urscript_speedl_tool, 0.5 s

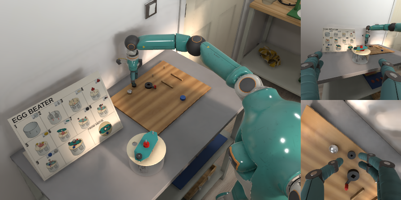R -87 1109 1220, -1 100 0, 1 0 100, 35, tips 0 -26 145, 12 25 147, -12 25 146. L 63 972 425, -49 7 87, 87 0 49, 126, tips 0 75 145, 12 -74 147, -12 -74 147. Base. Camera 1170, 0 72 70, 100 0 0

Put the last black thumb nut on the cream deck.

speedl(in_tool([0.001, 0.000, 0.052, 0.00, -0.02, 0.00]), a=5) # right
rq_move(185) # right
set_thumb([0.000, 0.000, 0.000]) # right
set_index([0.000, 0.000, 0.000]) # right
set_middle([0.000, 0.000, 0.000]) # right
speedl(in_tool([0.000, 0.000, 0.000, 0.00, 0.00, 0.00]), a=5) # left
rq_move(0) # left
set_thumb([0.000, 0.000, 0.000]) # left
set_index([0.000, 0.000, 0.000]) # left
set_middle([0.000, 0.000, 0.000]) # left
set_base([0.000, 0.000, 0.000])
